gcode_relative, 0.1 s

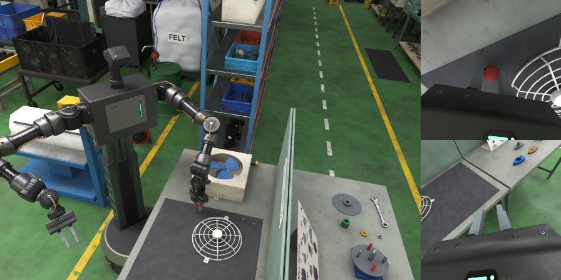R 536 -470 237, 82 7 -57, 8 -100 0, 26. L 538 177 30, -1 0 -100, 100 5 -1, 29. Base. Camera 1466 -517 1363, -62 51 -60, 61 79 4

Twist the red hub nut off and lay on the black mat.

T2 G91 G1 X0.4 Y0.6 Z-5.0 A0.0 B0.0 C0.0 S0.0
